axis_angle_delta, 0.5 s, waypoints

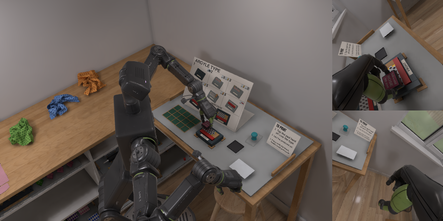R 338 -404 312, 0 0 -100, 97 25 0, 26, tips 15 18 124, 15 75 126, 7 43 74, -10 40 66, -21 39 59. L 391 180 88, -1 0 -100, -51 86 1, 25, tips 17 -20 124, 17 -73 125, 7 -45 62, -11 -43 56, -22 -41 51. Base. Camera 107 -1128 1438, 4 74 -67, 98 -15 -11

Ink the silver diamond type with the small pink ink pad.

right position: -0.2 0.0 0.0; gripper: 2.6; thumb: 0.0 0.0 0.0; index: 0.0 0.0 0.0; middle: 0.0 0.0 -0.1; ring: 0.0 0.0 0.0; little: -0.1 0.0 -0.1
left position: -0.1 0.0 -2.1; gripper: 1.0; thumb: 0.4 -4.1 -1.6; index: 0.4 4.1 -1.8; middle: 0.0 0.1 0.1; ring: 0.0 0.1 0.0; little: 0.1 0.0 0.1
base: 0.0 0.0 0.0
